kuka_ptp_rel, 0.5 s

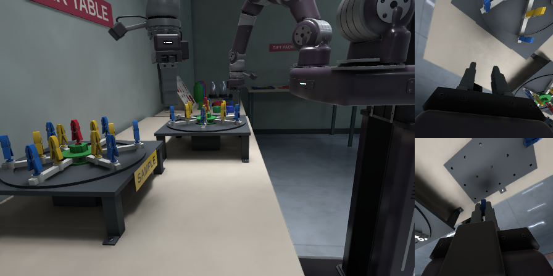R joints 47 24 37 94 -1 23 -25, 309 -459 124, 0 -1 -100, -37 -93 1, 11. L joints 6 5 62 58 0 56 -164, 474 232 234, -1 0 -100, 37 -93 0, 36. Torso joints 729. Base. Camera 347 750 291, 9 -96 -27, -100 -8 -3

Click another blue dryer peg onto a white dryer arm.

R: PTP_REL {A1 -16.42, A2 -15.62, A3 2.45, A4 16.41, A5 0.57, A6 -3.76, A7 35.72}
R: GRIP(0.0)
